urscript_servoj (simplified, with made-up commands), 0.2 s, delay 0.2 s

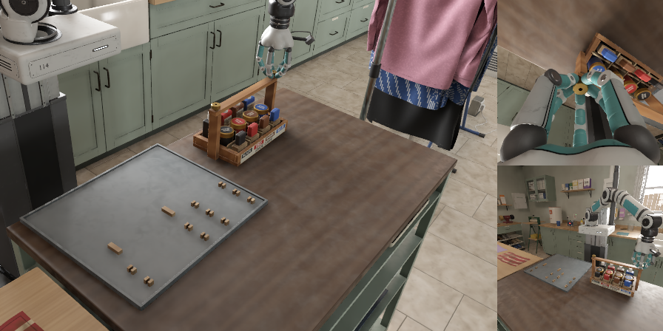R joints -50 55 62 0 63 164, 507 528 1060, 0 0 -100, -42 -91 0, 21, tips 0 -18 147, 17 -5 147, 11 15 146, -11 15 147, -16 -6 146. Torso joints 822. Base. Camera 1215 -725 1683, -43 70 -57, 82 57 9
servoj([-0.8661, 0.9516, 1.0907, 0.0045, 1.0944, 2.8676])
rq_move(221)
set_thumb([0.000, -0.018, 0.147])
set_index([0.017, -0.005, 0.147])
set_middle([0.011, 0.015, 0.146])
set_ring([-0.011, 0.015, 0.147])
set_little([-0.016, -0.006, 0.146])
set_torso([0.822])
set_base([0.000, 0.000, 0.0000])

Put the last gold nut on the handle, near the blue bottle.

servoj([-0.8664, 0.9524, 1.0925, 0.0045, 1.0930, 2.9465])
rq_move(215)
set_thumb([0.000, -0.020, 0.147])
set_index([0.018, -0.005, 0.147])
set_middle([0.013, 0.017, 0.147])
set_ring([-0.013, 0.017, 0.147])
set_little([-0.018, -0.006, 0.147])
